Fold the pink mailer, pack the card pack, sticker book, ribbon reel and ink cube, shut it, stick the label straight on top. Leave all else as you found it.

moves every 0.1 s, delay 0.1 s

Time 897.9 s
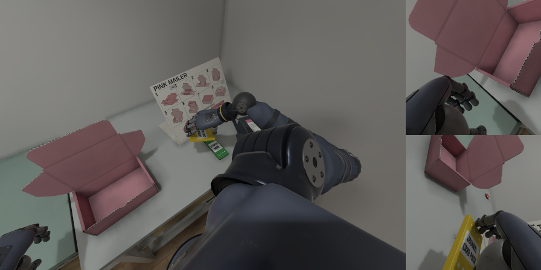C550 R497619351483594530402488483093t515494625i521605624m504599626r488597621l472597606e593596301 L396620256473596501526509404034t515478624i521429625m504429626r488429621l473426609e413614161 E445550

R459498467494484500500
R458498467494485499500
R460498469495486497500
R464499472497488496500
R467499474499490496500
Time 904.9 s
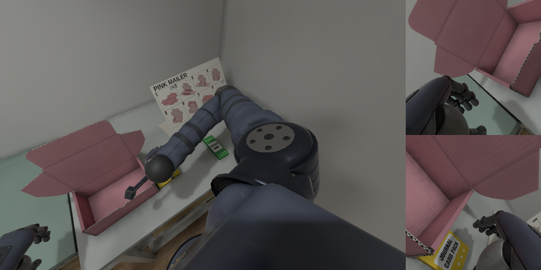C550 R460636323518596521433497574096t515491624i521603625m504603626r488603621l472602604e520580356 L396620256473596501526509404034t515478624i521429625m504429626r488429621l473426609e413613161 E445550

Re487479504
Re486478503
Re486479502
Re488481502
hold
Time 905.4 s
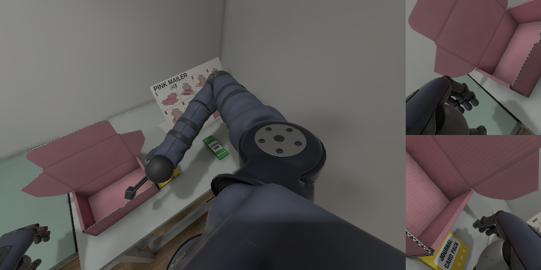C550 R460636323518596521433497574096t515491624i521603625m504603626r488603621l472602604e512567358 L396620256473596501526509404034t515478624i521429625m504429626r488429621l473426609e413614162 E445550

hold
R500500500
hold
hold
R498519499
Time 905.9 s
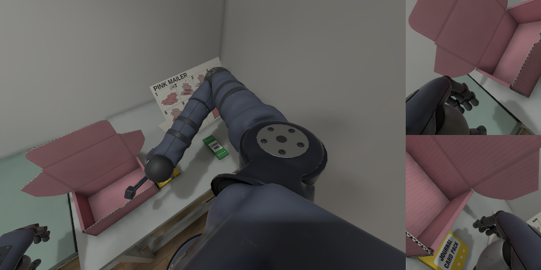C550 R460636323518596521433497574096t515491624i521603625m504603626r488603621l472602604e512566358 L396620256473596501526509404034t515478624i521429625m504429626r488429621l473426609e413613162 E445550

R497538499e491518494
R499538499
R499526499
R500514499
hold
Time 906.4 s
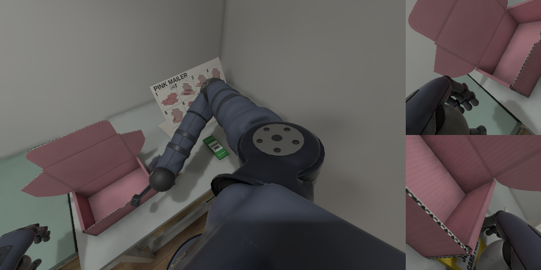C550 R459651322519596521433497574096t515491624i521603625m504603626r488603621l472602604e509573356 L396620256473596501526509404034t515478624i521429625m504429626r488429621l473426609e414614161 E445550

hold
Rt501505500i500498500m500497499r500495500l500497502
Rt501513500i500490500m500489499r500487500l500491504
Ri500488500m500488500r500487500l500491504
Rt501514501i500489500m500487501r500489500l501493503
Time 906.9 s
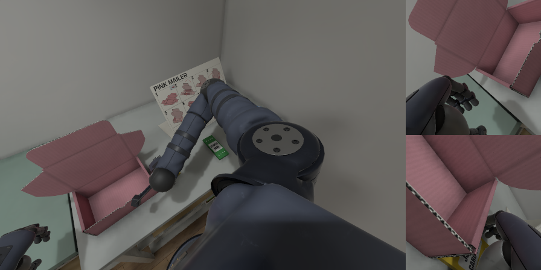C550 R459651322518596520433497574084t514497624i521596626m504595625r488593621l472595607e509574356 L396620256473596501526509404034t515478624i521429625m504429626r488429621l473426609e413614162 E445550

Rt501508500i500495500m500495500l501494502
Rt501503500i500495500m500501500
Ri500495500
Rt502508501i500497500m500498500r500499500l499498500
Rt502523500i500491501m500494500
Rt503536497i500484500m500490499
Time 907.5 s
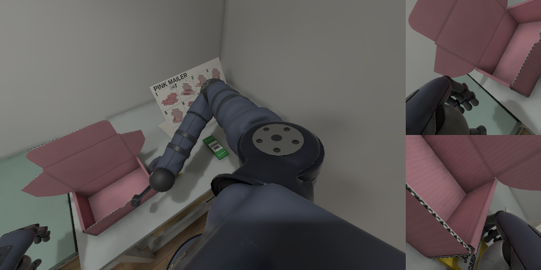C550 R459651322518596520433497574072t513503624i521590625m504590625r488585621l472586609e509574356 L396620256473596502526509404034t515478624i521429625m504429626r488429621l473426609e413614162 E445550

Rt504539495i500481500m500489499
Ri500480499
hold
Rt504535495
hold
R501501501
R500496501
R500486501501501499500
R499469500501502497500
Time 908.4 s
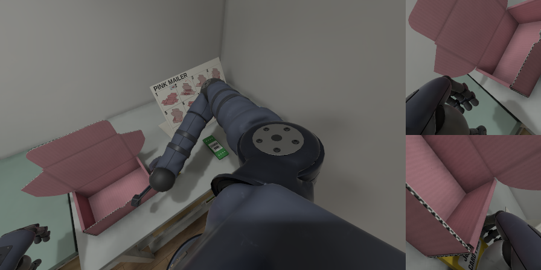C550 R459650322518596520433497574069t514506625i521590626m504590625r488585621l472586609e509573356 L396620256473596501526509404034t515478624i521429625m504429626r488429621l473426609e414614161 E445550

R497454498500502495500e493477503
R495449496500503492500e486471503
R493451493499502490500e479468499
R486459486499496493500e471460495
R479469479499490497500e466455490 Le500500501
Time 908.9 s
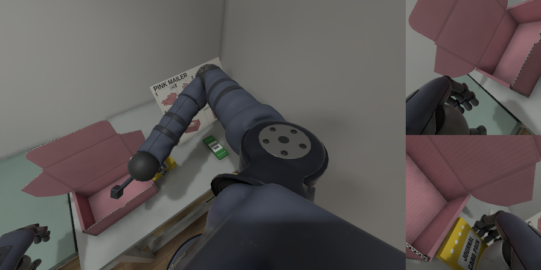C550 R458628321530594519436505577069t514506625i521590626m504590625r488585621l472586609e504561357 L396620256473596501526509404034t515478624i521429625m504429626r488429621l473426609e413614161 E445550

R474485478499486501500e469466487
R472498481499484505500e481485492
R472505485499484507500e487499493
R472507487499484508500e491506495
R468509486499484507500e492512497
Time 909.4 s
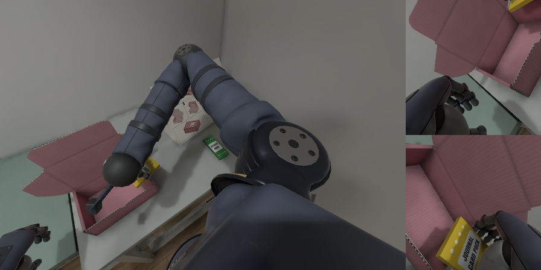C550 R444621311521595525419503558069t514506625i521590626m504590625r488585621l472586609e490548352 L396620256473596501526509404034t515478624i521429625m504429626r488429621l473426609e414614162 E445550

R463510484499483505500e488512495
R459512483499482503500e483507490
R459512483499484501500
R474507489500490501500
R491502497500496501500
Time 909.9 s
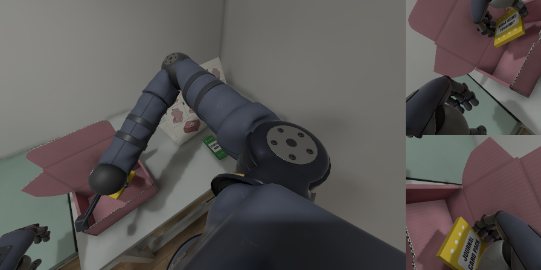C550 R423627302506596527405498530069t514506625i521590626m504590625r488585621l472586609e482552348 L396620256473596501526509404034t515478624i521429625m504429626r488429621l473426609e414614162 E445550

hold
R501500501
hold
hold
hold
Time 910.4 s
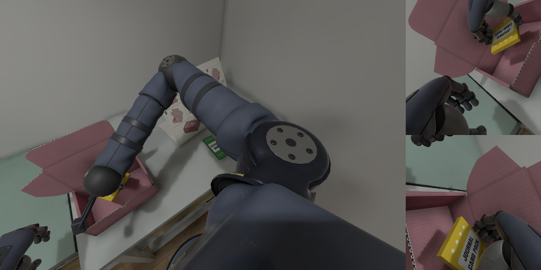C550 R421627302504596528404497527069t514506625i521590626m504590625r488585621l472586609e481553347 L396620256473596501526509404034t515478624i521429625m504429626r488429621l473426609e413614161 E445550

R500500500
hold
hold
hold
R500520500
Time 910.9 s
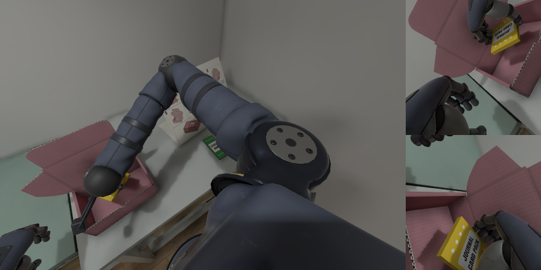C550 R420628302504596528404497527069t514506625i521590626m504590625r488585621l472586609e481553347 L396620256473596501526509404034t515478624i521429625m504429626r488429621l473426609e414614161 E445550

R500539500e496525496
R501544500e495526494
R501539501e497522495
R501530500
R500521500t502527497i499484500m501491499
